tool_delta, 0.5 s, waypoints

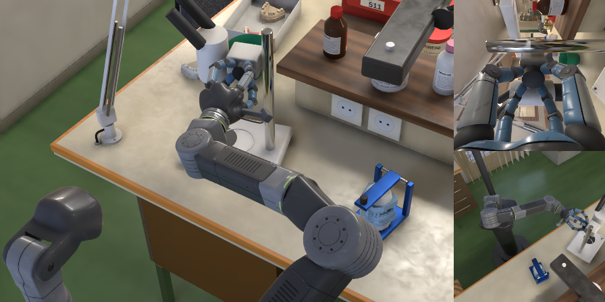R -35 1009 1248, 32 0 95, -67 70 23, 36, tips 0 -24 146, 33 5 148, 2 29 147, -21 3 146. Camera 1295, -4 70 71, 100 6 0

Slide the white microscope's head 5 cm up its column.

R504503464500500500535t500477501i516496498m498517499r476497501
